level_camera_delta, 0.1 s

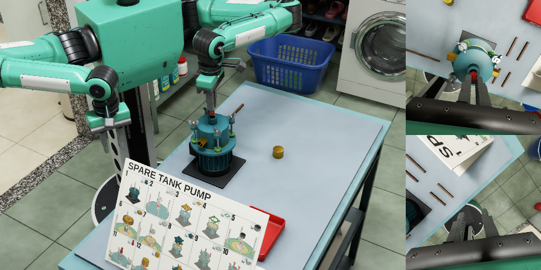R -285 863 1070, -1 100 1, -91 -1 -42, 32. L -7 856 1246, 1 100 0, -37 1 -93, 10. Base. Camera 1123, -2 61 79, 100 4 0

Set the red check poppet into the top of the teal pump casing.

R500500500 L500509500500500500491 B500500500
